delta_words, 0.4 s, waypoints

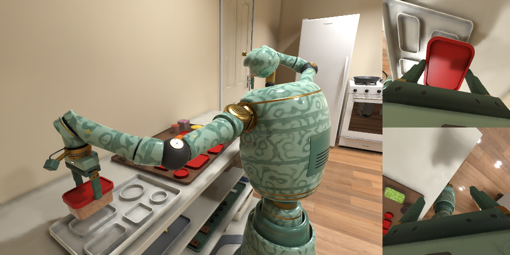R 449 210 1379, 0 100 1, 97 0 22, 110. L -337 376 547, -1 100 1, -82 -1 57, 93. Base. Camera 484, -1 33 95, 100 5 0

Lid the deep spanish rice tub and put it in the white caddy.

R right 0 L left 4 up 1 near 19 tipaway 0 close 10 B500500500
